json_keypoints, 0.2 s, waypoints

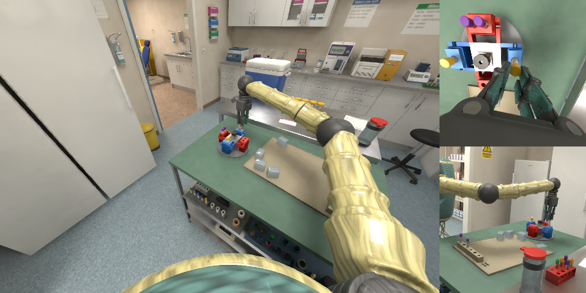R 914 -324 167, -3 -1 -100, 48 -88 0, 19. Base. Head -12 40. Camera 133 -18 645, 75 -15 -64, -20 -98 0
{"arm": {"points": [916.8, -323.3, 287.1, 904.1, -307.3, 167.2, 923.0, -341.6, 167.0]}, "base": [0.0, 0.0, 0.000], "head": [-0.201, 0.694]}

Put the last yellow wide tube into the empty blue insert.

{"arm": {"points": [917.3, -322.9, 266.5, 906.1, -309.5, 146.6, 922.1, -338.6, 146.5]}, "base": [-0.2, 0.0, 0.000], "head": [-0.199, 0.694]}
